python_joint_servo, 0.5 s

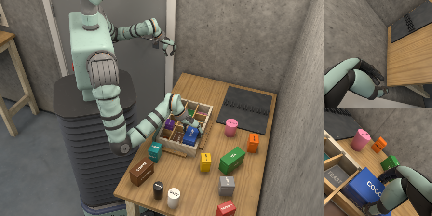R joints 1 22 -17 121 27 -112 92, 384 -272 74, 1 1 -100, 82 -58 0, 53, tips 13 6 105, 18 72 106, 3 72 105. L joints 17 42 -18 131 63 -113 79, 409 237 187, 0 0 -100, -100 0 0, 13, tips 13 -26 105, 18 -52 106, 3 -52 105. Torso joints 344. Base. Camera 1 -1186 1136, 19 71 -68, 97 -25 1
right.servo_j([0.021, 0.380, -0.291, 2.108, 0.463, -1.947, 1.611])
right.gripper.move(0.053)
right.move_thumb(0.013, 0.006, 0.105)
right.move_index(0.018, 0.072, 0.106)
right.move_middle(0.003, 0.072, 0.105)
left.servo_j([0.292, 0.741, -0.309, 2.282, 1.104, -1.976, 1.377])
left.gripper.move(0.013)
left.move_thumb(0.013, -0.026, 0.105)
left.move_index(0.018, -0.052, 0.106)
left.move_middle(0.003, -0.052, 0.105)
torso.move(0.344)
base.move(0.000, 0.000, 0.000)

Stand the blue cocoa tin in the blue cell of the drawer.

right.servo_j([0.016, 0.383, -0.301, 2.105, 0.446, -1.939, 1.613])
right.gripper.move(0.040)
right.move_thumb(0.013, 0.007, 0.105)
left.gripper.move(0.014)
left.move_index(0.018, -0.051, 0.106)
